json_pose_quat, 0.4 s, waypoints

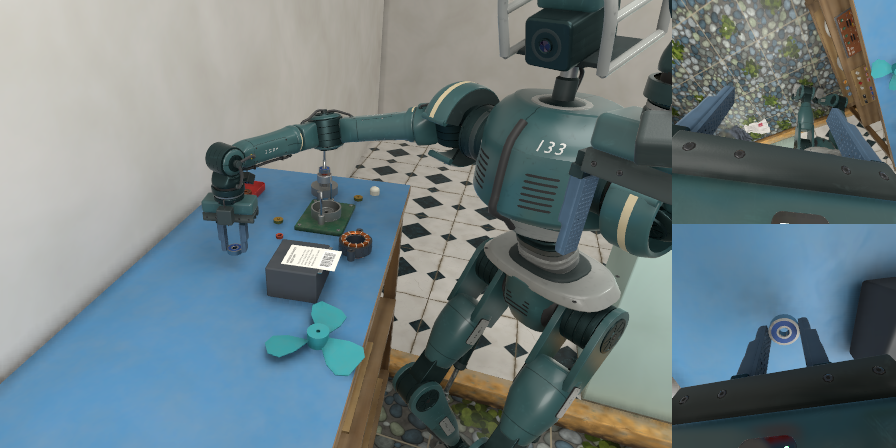R 532 -382 61, 0 0 -100, -79 61 0, 34. L 442 370 415, 0 0 -100, 0 -100 0, 110. Base. Camera 811 512 635, -45 -74 -49, -86 52 1
{"right": {"position": [0.532, -0.382, 0.061], "rotation": [0.002, 0.443, -0.897, 0.001], "gripper": 0.034}, "left": {"position": [0.442, 0.370, 0.415], "rotation": [0.000, -1.000, 0.000, -0.002], "gripper": 0.110}, "base": [0.000, 0.000, 0.000]}

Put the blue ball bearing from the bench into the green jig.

{"right": {"gripper": 0.030}, "left": {"position": [0.441, 0.370, 0.415]}, "base": [-0.004, 0.003, -0.047]}
